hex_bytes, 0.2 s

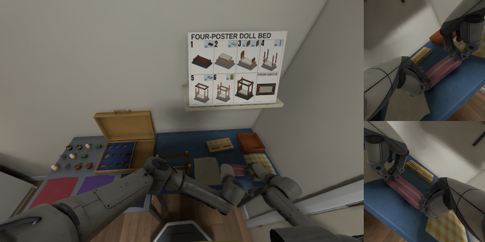R 394 758 299, -7 98 16, -19 -17 97, 0, tips 18 47 133, 26 59 135, 6 57 134, -11 46 61. L 260 757 295, 6 98 16, -13 17 -98, 0, tips 19 -50 132, 27 -62 136, 6 -51 131, -11 -47 60. Base. Head -4 45. Camera 785, 0 71 71, 100 0 0

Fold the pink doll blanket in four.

7FB7DF826800800800FFF8008008008008008008008008008008008007FE804814800800800FFF800800800800800800800800800800800800800800800800800
